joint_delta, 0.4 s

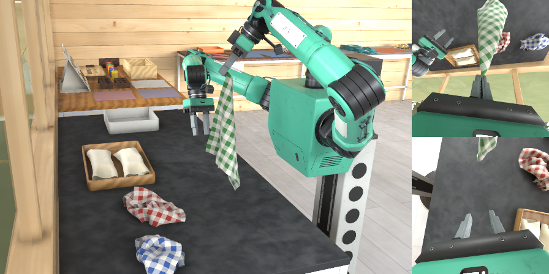R joints 113 47 -95 123 -65 72 -36, 445 -99 164, -1 35 -94, 93 35 12, 41. L joints 134 44 -78 112 111 -89 50, 453 124 428, 50 -29 -82, 46 89 -3, 2. Torso joints 494. Base. Camera 896 1266 649, -31 -89 -33, -95 32 2

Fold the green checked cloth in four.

R460540536526522385542500 L460532541495553523314498 B500500500
